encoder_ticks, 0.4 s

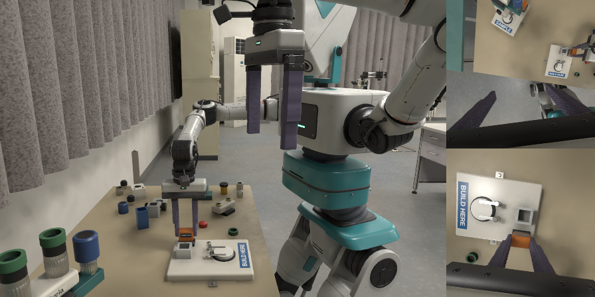R joints 89 16 -104 83 -89 76 -6, 484 -50 807, -1 0 -100, 95 -30 -1, 43. L joints -17 136 38 89 134 -101 27, 400 331 1180, 0 0 -100, 0 -100 0, 128. Torso joints 325. Base. Camera 641 820 1284, -30 -93 -24, -95 30 0
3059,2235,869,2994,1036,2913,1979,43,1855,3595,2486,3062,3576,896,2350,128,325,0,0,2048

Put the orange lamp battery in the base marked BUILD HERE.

3049,2234,863,2991,1028,2904,1978,33,1855,3595,2486,3062,3576,896,2350,128,325,0,0,2048
